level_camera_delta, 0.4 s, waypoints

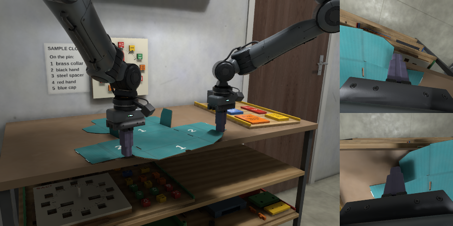R 188 281 959, 0 100 0, -79 0 -62, 0. L -117 281 721, 0 100 0, -78 0 -62, 0. Base. Camera 314, 0 23 97, 100 -1 0

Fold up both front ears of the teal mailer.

R498513499495500507501 L503514502506500494501 B500500500
